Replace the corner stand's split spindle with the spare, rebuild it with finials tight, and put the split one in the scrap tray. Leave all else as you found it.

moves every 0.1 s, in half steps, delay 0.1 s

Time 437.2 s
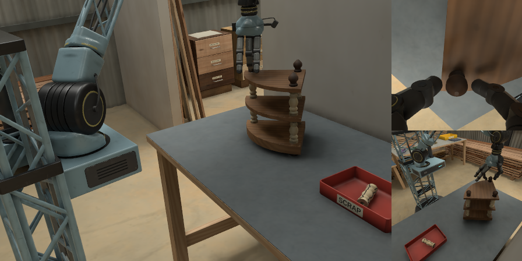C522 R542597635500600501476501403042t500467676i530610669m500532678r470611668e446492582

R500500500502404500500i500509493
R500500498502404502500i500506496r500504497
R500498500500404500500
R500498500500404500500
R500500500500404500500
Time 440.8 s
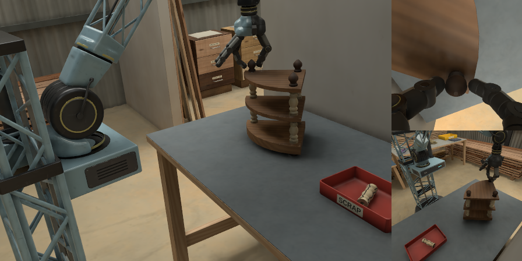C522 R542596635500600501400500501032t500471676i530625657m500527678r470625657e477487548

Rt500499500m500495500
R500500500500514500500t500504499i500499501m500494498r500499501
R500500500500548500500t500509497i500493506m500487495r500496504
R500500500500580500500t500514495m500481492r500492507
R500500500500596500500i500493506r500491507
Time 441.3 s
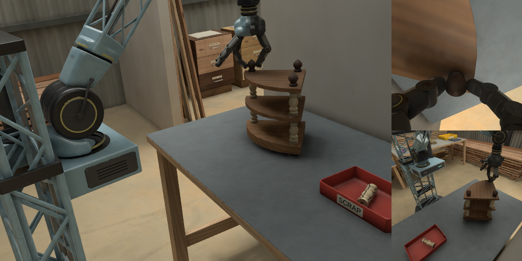C522 R542596635500600501400500507028t500473676i530624657m500523678r470624657e477487549

R500500500500596500500t500514496i500492506m500480493r500492507
R500498500500596500500i500492506r500492506
R500498500500596500500i500492506m500481493r500492505
R500500500500598500500i500492505r500492505
R500500500500596500500i500492505m500480493r500494504
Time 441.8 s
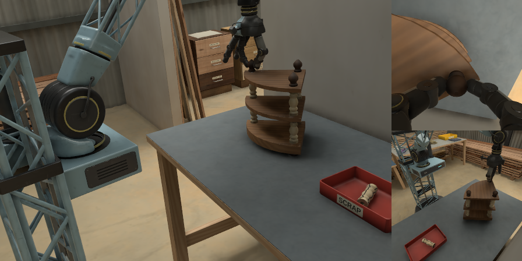C522 R542597635500600501444500583025t500474676i530611668m500523678r470611668e471486554

R500500500500596500500i500495503r500493504
R500500500500596500500i500495503
R500500500500596500500
R500500500500596500500r500497501
R500500500500596500500i500498501r500497501
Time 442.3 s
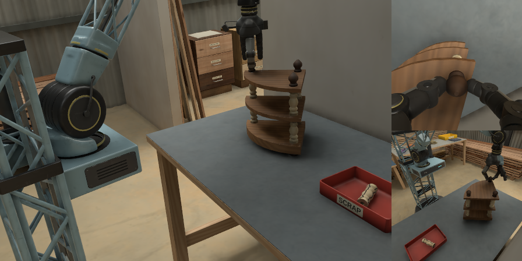C522 R542597635500600501525499597025t500474676i530602673m500523678r470601674e466486560

R500500500500596500500r500496501
R500500500498596500500r500496502
R500500500498598500500
R500500500500598498500i500498500r500498501e471504529
R500500500500596498500
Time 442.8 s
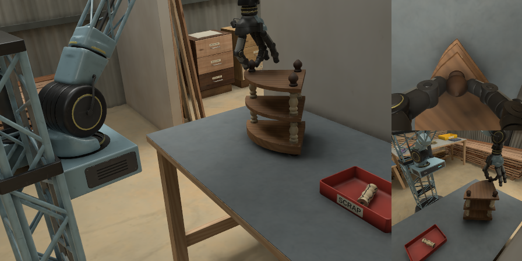C522 R543597635500600500589500546025t500474676i530601674m500523678r470596676e460486565

R500500500500596500500i500498501
R500500500500596500500i500496502
R500500500500596500500
R500500500500596500500
R500500500500596500500
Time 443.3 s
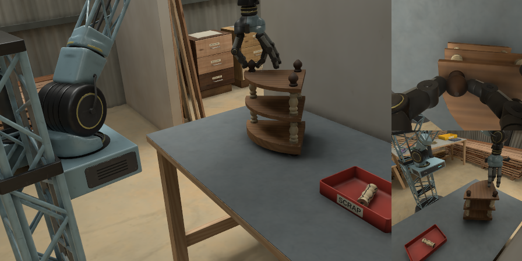C522 R542597635500600500596500472025t500475676i530597676m500523678r470595676e454488572

R500500500500596500500
R500500500500596500500
R500500500500596500500
R500500500500596498500
R500500500500598500500
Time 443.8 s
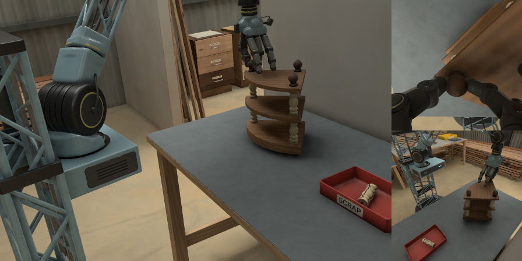C522 R542597635500600501543501410025t500474676i530595676m500523678r470595676e449490578

R498500500500598500500
R500500500500596500500e475520535
R498500500500596500500
R498500500500596500500
R500500500500594500500t500511496m500481493
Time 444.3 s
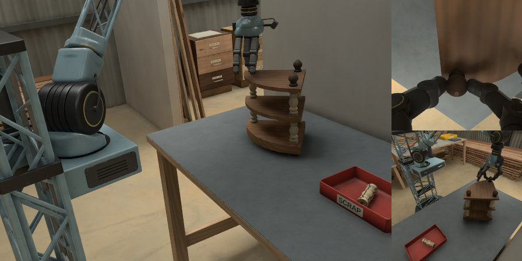C522 R542597635500600501453501412025t500475676i530595676m500523678r470595676e443494585

R500500500500570500500t500505498m500492497
R500500500500534500500t500499500m500500501
Rm500501500
hold
R500502500500472500500t500499500m500500499
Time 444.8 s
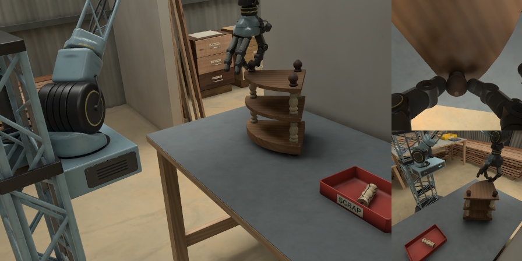C522 R542597635500600501417500444028t500473676i530595676m500524678r470595676e441497589

R500500500500436500500t500498500m500501500
R500500498500410500500t500494500i500505497m500506500r500505497
R500498498500404500500t500493500i500517491m500508500r500516491
R500500500500402500500t500495500i500517491r500520488
R500498500500402500500i500516490m500502500r500519488
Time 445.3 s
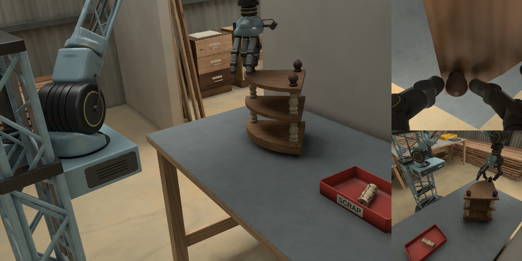C522 R542597635500600500457500410038t500468676i530601674m500530678r470600673e444494585

R502498498500404500500i500512491r500512492
R500498500500404500500i500511491r500509494
R500500500500404502500i500509493r500507495
R500500500500404502500e518490478
R502500500500404500500r500502498
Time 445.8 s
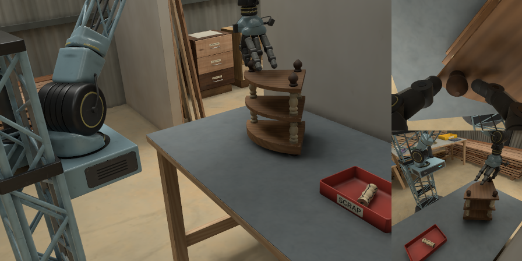C522 R542597635500600500532500405043t500466676i530620661m500532678r470621660e450490578

R500498500502404500500i500501499
R500498498502404500500r500502498
R500500498500404500500
R498500500500404500500
R498500502500404502500
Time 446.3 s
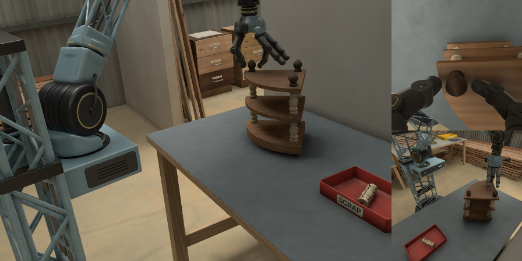C522 R543597635500600500595500469043t500466676i530625657m500532678r470622659e455487572

R502498498500406502500
R502500500500404500500
R500500500502404500500
R498500500502404500500
R500500498500404500500
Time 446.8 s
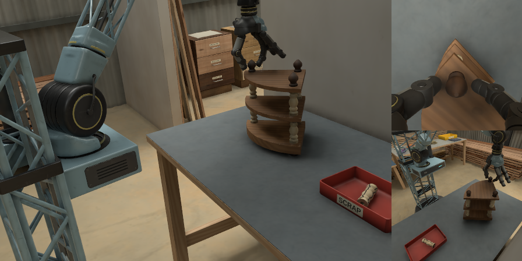C522 R542597636500600500590500543043t500466676i530625657m500532678r470623659e461486565

R500500500500404500500
R500500500500404502500
R500498498500404502500e518500482
R500500498500404500500
R498500500502404500500
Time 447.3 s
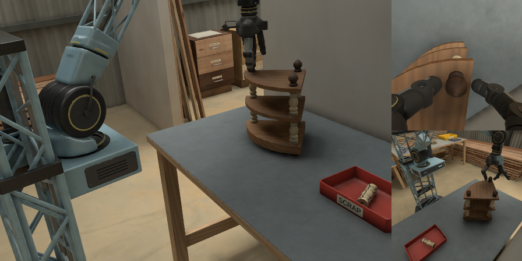C522 R542597635500600501520499598043t500466676i530625657m500532678r470623659e466486560

R500500500502404500500
R502500500500404500500
R500500500500404500500
R500500500500404500500
R502500498500404500500
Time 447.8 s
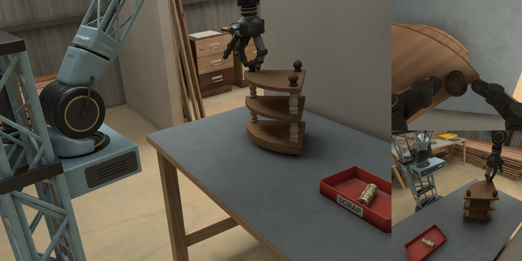C522 R542597636500600501440499580043t500466676i530625657m500532678r470623659e471486554

R500500500500404500500t500502500m500498500r500502498
R500500500500404500500t500505499i500497502m500493499r500501499
R500500500502414500500t500502500i500499500m500498500r500502498
R500498498500446500500i500501499r500504497
Rt500499500m500502500
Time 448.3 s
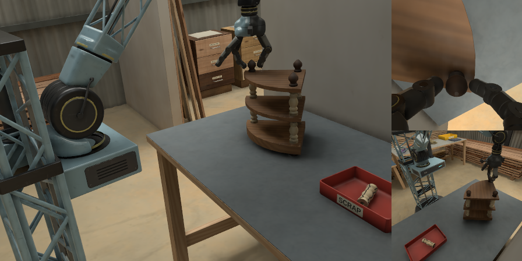C522 R542597635500600500401500517037t500468676i530623658m500528678r470622660e478487549

R498500502500498500500r500502498
Rm500501500r500501499
R500500500t500501500
Rt500504500m500496500
Rt500505500
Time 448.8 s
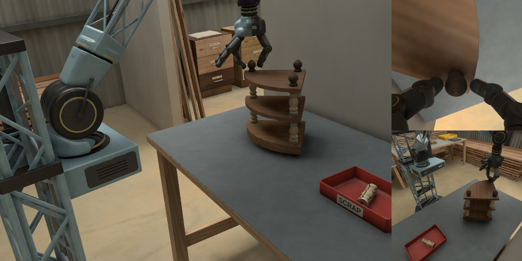C522 R542597635500600501400500501038t500468676i530625656m500530678r470625657e478487548

Rt500505500m500495500
Rt500505500m500496500
R500500500t500499500m500496500
Rt500501500m500499500
R500500500500522500500t500506498i500497503m500492497r500497502
R500500500500560500500t500512496i500493506m500485494r500493506
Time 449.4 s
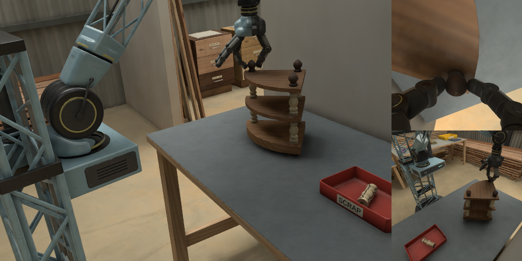C522 R542597635500600501400500501030t500472676i530625656m500525678r470625657e478487548

R500500500500588500500t500515495i500493506m500480493r500493506
R500500500500596500500i500492506r500492506
R500500500500596500500i500492506r500492506
R500500500500596500500i500492506r500492506
R498500500500596500500i500492505r500492505
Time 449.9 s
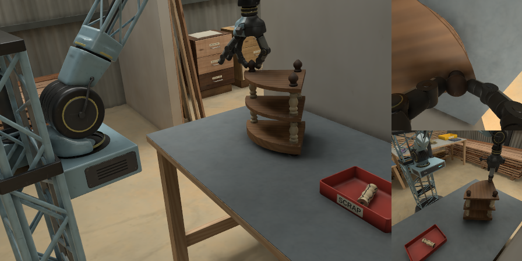C522 R542597635500600501418500557026t500474675i530617663m500523677r470616664e473486552

R498500500500596500500i500492505r500492505
R498500500500596500500i500492505r500492505e471498527
R498500500500596500500i500492505r500492505
R498500500500596500500i500492505r500492504
R500500500500596500500
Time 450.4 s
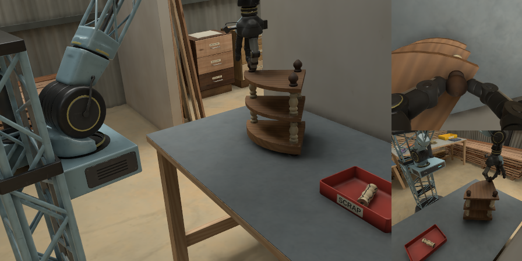C522 R543597635501600501497499600026t500474676i530603672m500523677r470603673e467485558

R498500500500596500500
R498500500498596500500i500499500r500497501
R498500500498596500500
R498500502500596500500
R498500502500596500500i500498501m500481493
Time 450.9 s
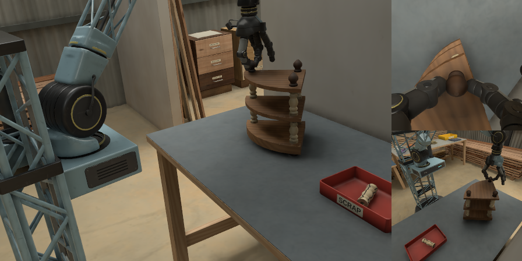C522 R543597635501600500572499569026t500474676i530598675m500523677r470596676e462486564

R498500502500596500500
R498500502500598500500
R498500502500598500500
R500500502500596500500
R500500502500596500500
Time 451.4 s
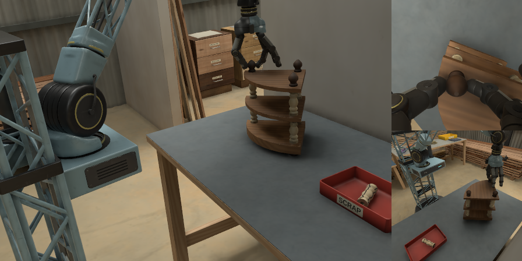C522 R542597635501600500600499491026t500474675i530596676m500523677r470595676e456487570

R500500502500596500500
R498500502500596500500
R500500502500596500500e473512533
R500500502500596500500
R500500502500596500500
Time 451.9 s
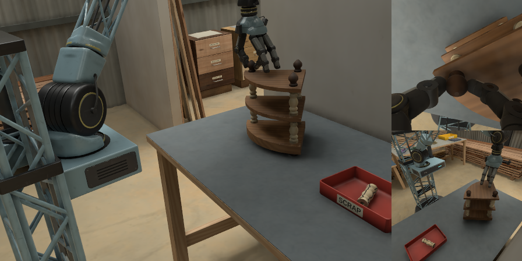C522 R542597635500600500560500420026t500474675i530596676m500523677r470595676e451489576

R500500500500598500500
R500500500500600500500
R500500500500600500500
R500500500500600500500
R500500500500600500500
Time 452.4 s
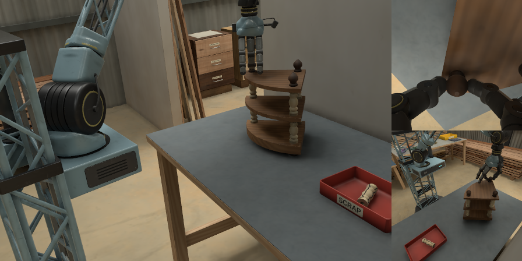C522 R542597635500600500487500401026t500474675i530596676m500524678r470595676e445493583

R500500500500598500500
R500500500500586500500t500508498m500487496
R500500500500552500500t500502499m500497499
Rt500499500m500501500
hold
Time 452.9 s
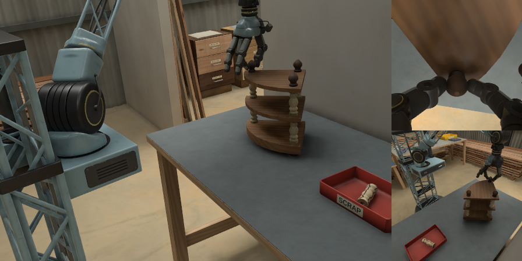C522 R542597635499600501418500443027t500474676i530596676m500524678r470595676e441497589

R500500500500488500500t500499500
R500500500500454500500m500501500
R500500500500422500500t500496500m500503500
R502500498500404500500t500494500i500512493m500506500r500512494
R500498500500400500500i500517490r500520489
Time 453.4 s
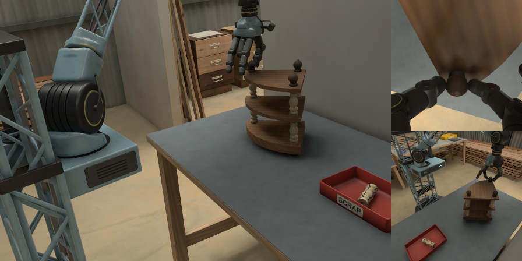C522 R542598635499600500436500423032t500472676i530596676m500527678r470595676e443495587

R500500500500400500500i500518489r500520488e517486474
R500498500500400500500i500517488r500516489
R500500500500400500500i500513490r500511491
R500498500502402500500i500509493r500508494
R500498498502404502500i500505496
